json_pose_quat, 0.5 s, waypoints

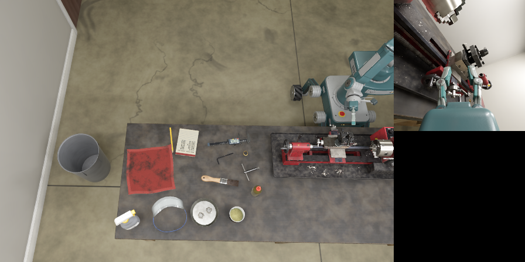R 429 -317 1035, 98 -18 -4, -4 -44 90, 32. Base. Camera 1023 -1102 2437, -37 1 -93, 2 100 0
{"arm": {"position": [0.429, -0.317, 1.035], "rotation": [0.420, 0.645, 0.325, 0.549], "gripper": 0.032}, "base": [0.000, 0.000, 0.000]}

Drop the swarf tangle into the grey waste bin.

{"arm": {"position": [0.464, -0.323, 1.046], "rotation": [0.556, 0.558, 0.434, 0.436]}}
